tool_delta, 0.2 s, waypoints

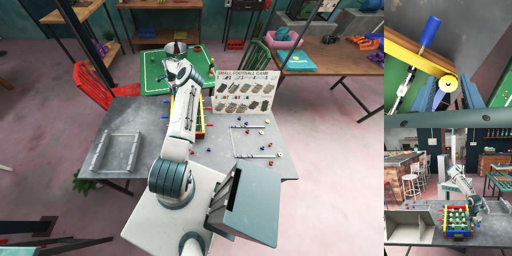R -142 711 793, -1 100 -1, -58 0 82, 37. Base. Head -67 56. Camera 813, 0 83 56, 100 0 0

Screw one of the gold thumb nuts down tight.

R501501500500499439500 B499500500 E500500
